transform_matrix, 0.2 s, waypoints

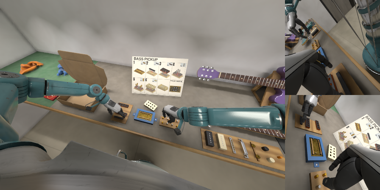R 396 -48 933, 0 0 -100, 70 71 0, 12, tips 15 28 124, 16 65 125, 6 44 74. L 363 269 872, 0 0 -100, 0 100 0, 56, tips 15 2 125, 15 -95 125, 6 -44 74. Base. Head 16 50. Camera 113 21 1455, 61 18 -77, 27 -96 0
right matrix: -0.712 0.702 -0.002 0.396 0.702 0.712 0.003 -0.048 0.004 0.001 -1.000 0.933; gripper: 0.012; thumb: 0.015 0.028 0.124; index: 0.016 0.065 0.125; middle: 0.006 0.044 0.074
left matrix: -1.000 0.003 0.003 0.363 0.003 1.000 -0.004 0.269 -0.003 -0.004 -1.000 0.872; gripper: 0.056; thumb: 0.015 0.002 0.125; index: 0.015 -0.095 0.125; middle: 0.006 -0.044 0.074
base: 0.000 0.000 0.000
head: 0.278 0.877

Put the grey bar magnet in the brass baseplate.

right thumb: 0.015 0.027 0.124; index: 0.015 0.066 0.126
left matrix: -1.000 0.003 0.003 0.363 0.003 1.000 -0.003 0.269 -0.003 -0.003 -1.000 0.866; thumb: 0.016 0.001 0.124; index: 0.016 -0.095 0.125; middle: 0.006 -0.044 0.075
head: 0.276 0.877
